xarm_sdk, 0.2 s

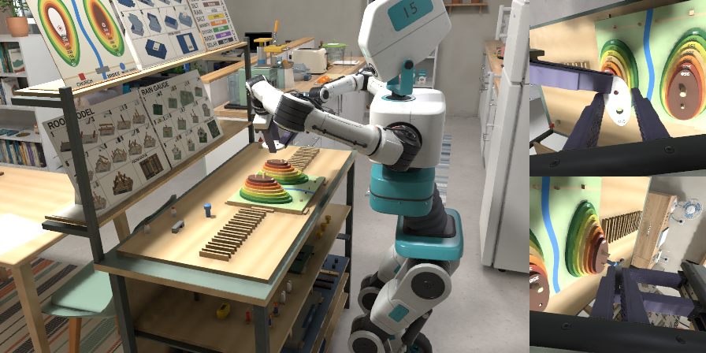R 447 -24 1062, 31 82 -48, 3 50 87, 9. L 476 -7 1061, -3 -49 -87, 0 87 -49, 43. Base. Camera 8 1482 1574, 30 -88 -38, -95 -31 -4
right.set_servo_cartesian([447.5, -24.3, 1061.8, 118.9, 7.6, 163.3])
right.set_gripper_position(60)
left.set_servo_cartesian([475.8, -7.1, 1060.6, -150.8, -1.5, 179.1])
left.set_gripper_position(284)
base.move(0.0, 0.0, 0.0)

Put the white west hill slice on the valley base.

right.set_gripper_position(173)
left.set_servo_cartesian([475.7, -7.1, 1061.0, -150.7, -1.5, 179.0])
left.set_gripper_position(193)
base.move(0.1, -0.1, 0.0)
